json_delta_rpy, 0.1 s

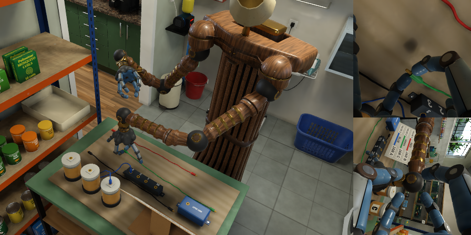R 504 -340 376, 38 88 -28, 73 -10 68, 56, tips 0 -38 178, 37 0 179, 0 38 179, -37 0 178. L 628 -244 58, 0 -1 -100, -98 -18 0, 8, tips 0 12 162, 128 0 172, 0 -15 162, -128 0 170. Base. Camera 1339 731 1364, -58 -50 -65, -71 69 11

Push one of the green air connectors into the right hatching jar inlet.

{"left": {"position": {"x": 0.3, "y": -0.3, "z": 11.0}, "rotation": {"roll": -0.6, "pitch": -0.2, "yaw": -5.5}, "grip": 0.00, "index": {"index_x": 0.7, "index_y": 0.0, "index_z": -1.1}, "ring": {"ring_x": 2.8, "ring_y": 0.0, "ring_z": 1.9}}}
